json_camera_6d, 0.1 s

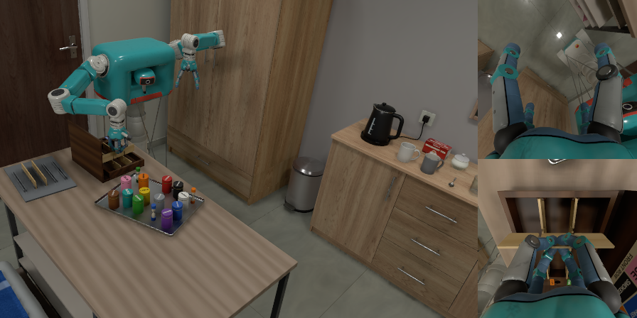R -555 -39 1850, -12 85 51, -99 -6 -12, 2, tips 0 -8 122, 8 0 122, 0 8 122, -7 0 122. L -263 -393 2071, -12 85 52, -67 32 -67, 126, tips 0 73 123, 73 0 123, 0 -73 123, -73 0 123. Base. Camera 1071, 12 -85 -51
{"right": {"position": [-0.555, -0.039, 1.850], "rotation": [0.074, 0.525, -0.848, -0.990, -0.061, -0.125], "gripper": 0.002, "thumb": [0.000, -0.008, 0.122], "index": [0.008, 0.000, 0.122], "middle": [0.000, 0.008, 0.122], "ring": [-0.007, 0.000, 0.122]}, "left": {"position": [-0.263, -0.393, 2.071], "rotation": [0.734, 0.424, -0.531, -0.669, 0.315, -0.673], "gripper": 0.126, "thumb": [0.000, 0.073, 0.123], "index": [0.073, 0.000, 0.123], "middle": [0.000, -0.073, 0.123], "ring": [-0.073, 0.000, 0.123]}, "base": [0.000, 0.000, 0.000]}

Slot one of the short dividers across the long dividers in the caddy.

{"right": {"position": [-0.555, -0.038, 1.849], "rotation": [0.079, 0.522, -0.849, -0.989, -0.064, -0.131], "gripper": 0.000, "thumb": [0.000, 0.010, 0.109], "index": [-0.021, 0.000, 0.099], "middle": [0.002, -0.020, 0.098], "ring": [0.020, 0.000, 0.101]}, "left": {"position": [-0.263, -0.393, 2.071], "rotation": [0.734, 0.424, -0.531, -0.669, 0.316, -0.673], "gripper": 0.126, "thumb": [0.000, 0.073, 0.123], "index": [0.073, 0.000, 0.123], "middle": [0.000, -0.073, 0.123], "ring": [-0.073, 0.000, 0.123]}, "base": [0.000, 0.000, 0.000]}
